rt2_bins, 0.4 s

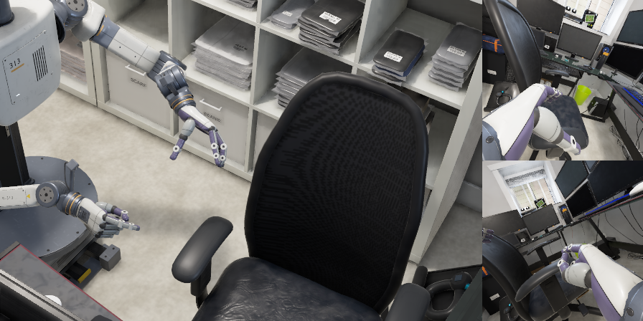R 543 -113 660, 73 60 -34, 69 -65 33, 0, tips 33 78 94, 29 110 121, 6 40 64, -10 37 59, -22 37 54. L 644 32 828, 33 -77 -55, -94 -32 -12, 96, tips 15 12 123, 21 -106 124, 4 -106 125, -13 -107 122, -28 -104 102. Camera 1382 -1069 2181, -34 61 -71, 85 53 5

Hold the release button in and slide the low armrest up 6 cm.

0 138 158 73 90 116 149 255 128 128 128 128 128 128 128 128 128 128 128 128 128 128 128 156 105 64 169 144 107 0 128 128 128 128 128 128 128 128 128 128 128 128 128 128 128
